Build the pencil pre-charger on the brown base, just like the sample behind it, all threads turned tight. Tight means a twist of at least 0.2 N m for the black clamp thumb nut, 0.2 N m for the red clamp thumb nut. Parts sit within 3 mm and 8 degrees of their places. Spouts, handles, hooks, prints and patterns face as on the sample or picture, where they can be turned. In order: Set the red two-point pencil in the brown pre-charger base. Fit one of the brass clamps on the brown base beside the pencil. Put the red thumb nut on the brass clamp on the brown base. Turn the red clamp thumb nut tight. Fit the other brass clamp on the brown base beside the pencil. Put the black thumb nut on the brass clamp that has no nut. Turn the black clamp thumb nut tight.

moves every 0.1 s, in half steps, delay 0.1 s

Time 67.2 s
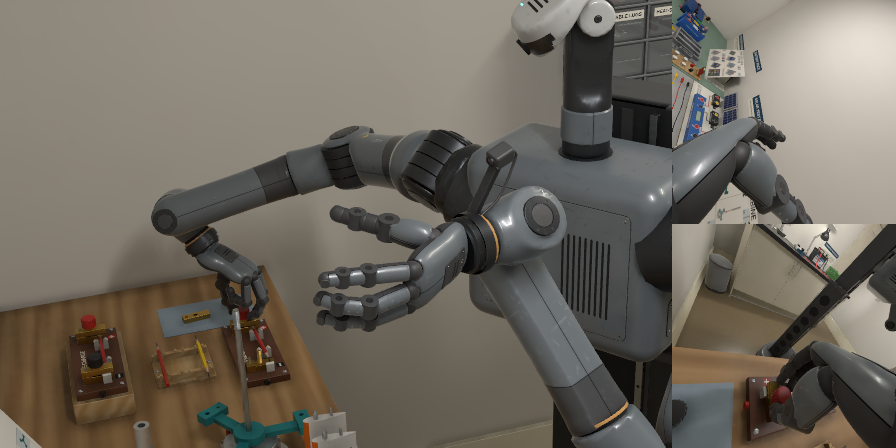C524 R440741703497600500593502463026t517526623i525568624m506567624r487540566e496664686 L491617499402483507511477597096t517513622i529394623m506393625r482393621e580698501

Ri500496500m500496500
Rt500503500i500496500m500496500
Rt500503500i500496500m500496500
Rt500498500i500496500m500501500
Rt500499500i500499500m500499500
Rt501516496i499493498m500492497r500500499
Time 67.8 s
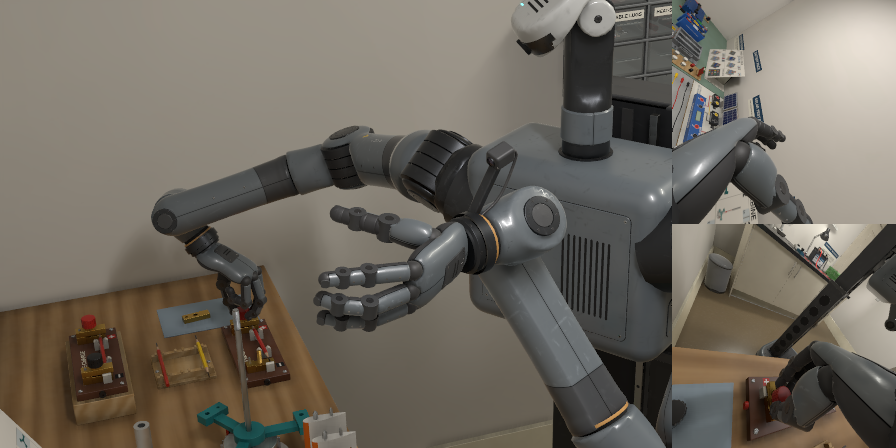C524 R440741703497600500593502463019t517527623i525562625m506563624r487540566e496664686 L491617499402483507511477597096t517513622i529394623m506393625r482393621e580698501

Rt503528490i499487495m500486494r500500497
Rt503525492m500489495
R500498498500518500500t503527490i499487495m500487494r500500497
R500498498500544500500r500500497
R500498498500572500500r500500497
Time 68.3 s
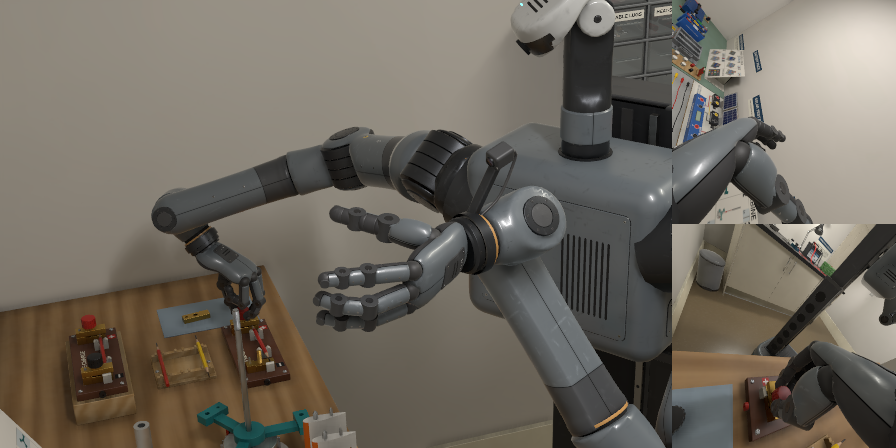C524 R440741703497600500589502454014t517530623i525560624m506561624r487540563e496664686 L491617499402483507511477597096t517513622i529394623m506393625r482393621e580698501

R500498498500596502500r500500497
R501498496500612502500t504528488i499486494m500486493r500500497e555510521
R501498496498616500500t504532486i499484493m500484492
R499498496498614500500t505535483i499482492m500482491r500501498
R499498496500616502500t505537482m500481490e614552508
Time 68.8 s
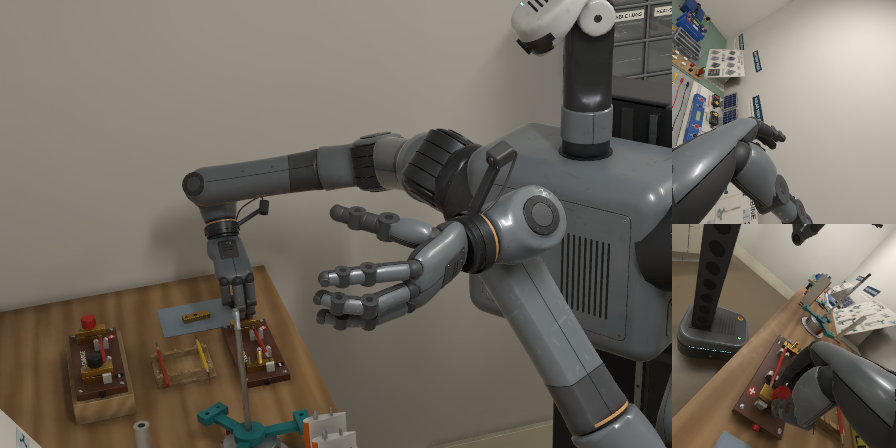C524 R440741702498600500513500401014t517531623i525560624m506561624r487540558e507668689 L491617500402483507511477597096t517513622i529394623m506393625r482393621e580698501

R497498495500616502500r500501499e622584483
R496496497500616502500r500501499e613584465
R494496497500616500500e601578449
R494496499500616500500e588566445
R494496499500616502500
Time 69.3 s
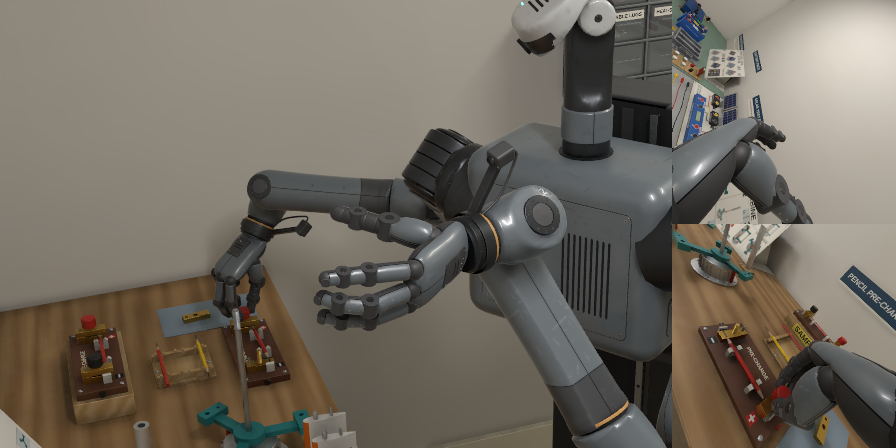C524 R440741703499600500418499443013t517531623i525560624m506561624r487542557e537686683 L491617499402483507511477597096t517513622i529394623m506393625r482393621e580698501

R494494499500616502500e552552439
R494494499500610502500e526554439
R494494499500602502500
R494494499500600500500
R494494499500606500500
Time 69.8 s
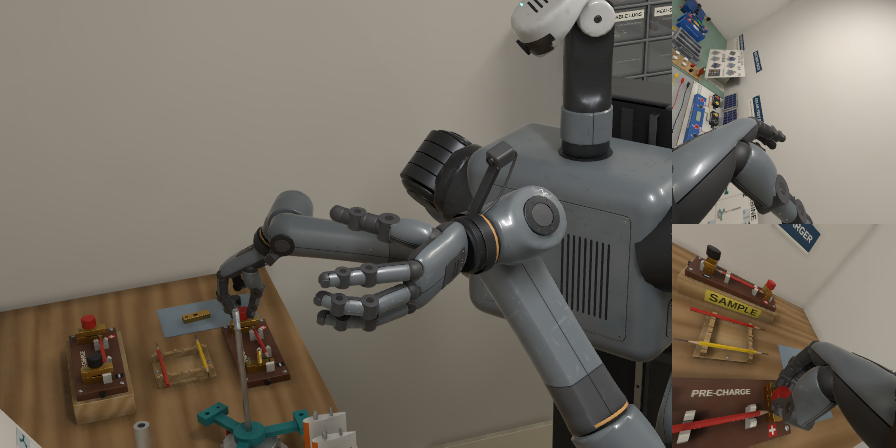C524 R440741703498600500409498542013t517531623i525560624m506561624r487542557e549701667 L491617499402483507511477597096t517513622i529394623m506393625r482393621e580698501

R494494501500612500500
R496494501500616500500
R496494501498618498500e392530454
R497494504498616498500
R499494504500610498500e375508456
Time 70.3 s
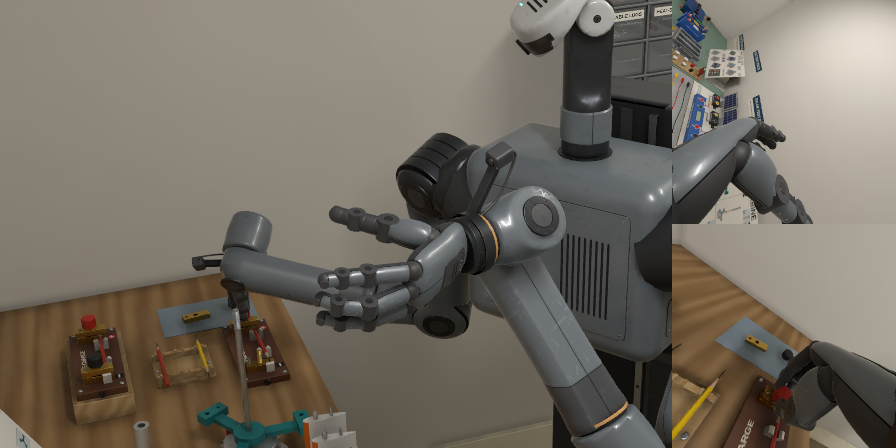C524 R440742703498600499492501600013t513531623i525559624m506562624r487542557e529715649 L491617499402484507511477597096t517513622i529394623m506393625r482393621e580698501

R502494502500596498500t511537482r500501500
R504494501498578498500
R508494499498566498500t513539481i499484494m500475488e423484476
R511494496498558498500e421482461
R509494495498552498500e426478458
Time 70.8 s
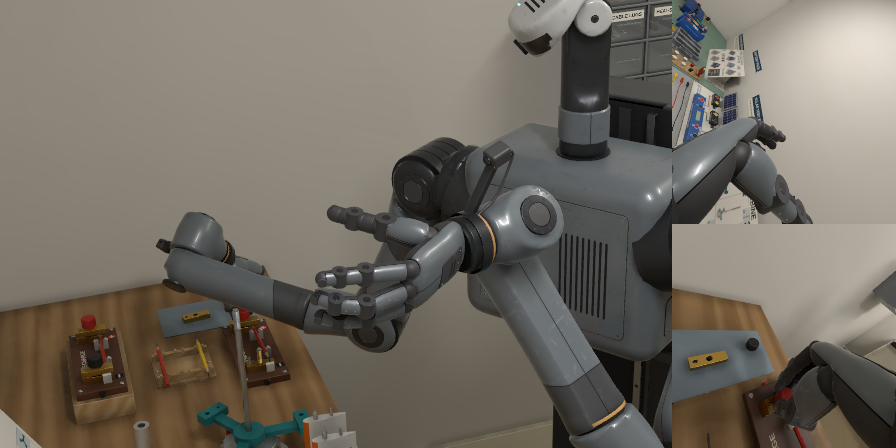C524 R439742704498600500564502577011t512531622i524554623m506563625r486543557e502715640 L490617500402484507511477597096t517513622i529394623m506393625r482393621e580698501

R509496493498540498500e440478468
R509496491498522498500t513540480i499488495m500474487e468488483
hold
hold
hold
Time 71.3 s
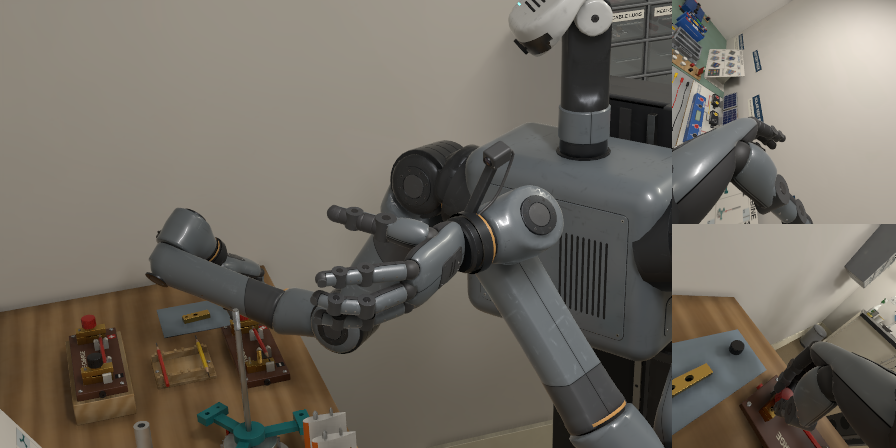C524 R440742704498600500580502560011t513531623i524554623m506563625r486543557e490711634 L490617500402484507511477597096t517513622i529394623m506393625r482393621e580698501

R507494491t510528489i499492496m500482492
Rt502507498i500498499m500495498e493498491
Rt499499500i500501500m500501500
Rt499499500i500501500
Rt500499500i500501500m500502500
R503494494498496500500i500501500m500502500
